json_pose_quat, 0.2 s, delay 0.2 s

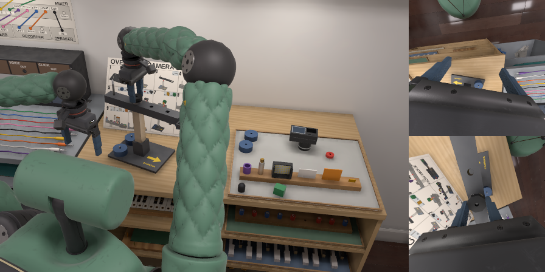R 674 296 269, 0 1 -100, -100 -4 0, 38. L 393 301 237, 0 0 -100, 0 100 0, 110. Base. Camera -276 -446 966, 72 36 -59, 45 -89 2
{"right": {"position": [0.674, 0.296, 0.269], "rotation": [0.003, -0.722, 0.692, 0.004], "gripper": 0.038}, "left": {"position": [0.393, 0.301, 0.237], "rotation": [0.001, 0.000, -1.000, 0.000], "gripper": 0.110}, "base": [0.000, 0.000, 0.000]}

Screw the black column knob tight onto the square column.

{"right": {"position": [0.674, 0.296, 0.268], "rotation": [-0.001, -0.605, 0.796, 0.002], "gripper": 0.028}}
